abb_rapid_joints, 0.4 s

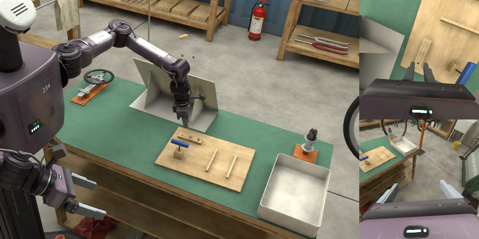R joints 7 80 26 139 -67 3 -85, 452 -211 1260, 66 45 -60, 67 -72 20, 110. L joints 83 86 -101 91 -63 -11 -71, 424 553 947, 15 16 -98, 27 -95 -11, 23. Torso joints 826. Base. Camera 823 -722 1992, -25 75 -61, 93 37 7
T_ROB_R: MoveAbsJ [6.7,80.4,26.2,139.5,-67.1,3.4,-85.4], vmax, fine, tool0;
T_ROB_R: g_MoveTo 110.0;
T_ROB_L: MoveAbsJ [82.7,86.4,-101.3,90.8,-63.0,-10.5,-71.0], vmax, fine, tool0;
T_ROB_L: g_MoveTo 22.7;
Set_torso [825.6];
Set_base [0.0,0.0,0.0];

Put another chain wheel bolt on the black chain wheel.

T_ROB_R: MoveAbsJ [6.7,80.0,26.6,139.7,-67.6,3.4,-85.4], vmax, fine, tool0;
T_ROB_L: MoveAbsJ [77.4,72.2,-98.7,66.9,-68.4,3.7,-42.2], vmax, fine, tool0;
Set_base [-0.1,0.0,0.0];
